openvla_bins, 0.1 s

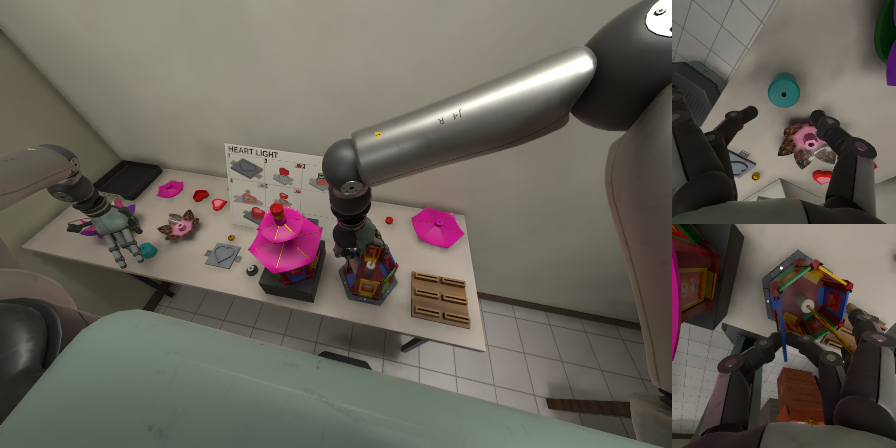R 49 76 585, 11 56 82, 94 -32 9, 0, tips 0 -9 144, 23 78 145, 0 6 146, -23 78 144. L -662 51 746, 1 61 79, -42 -71 56, 62, tips 0 41 145, 23 -103 129, 0 -39 147, -23 -103 129. Base. Head 13 53. Camera 1498, 0 -59 -81

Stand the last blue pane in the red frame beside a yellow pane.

129 134 136 128 128 128 0 128 128 128 128 128 128 128 128 128 128 128 128 128 128 128 128 128 128 125 128 128 128 128 128 128 128 128 128 128 128 128 128 128 128 128 128
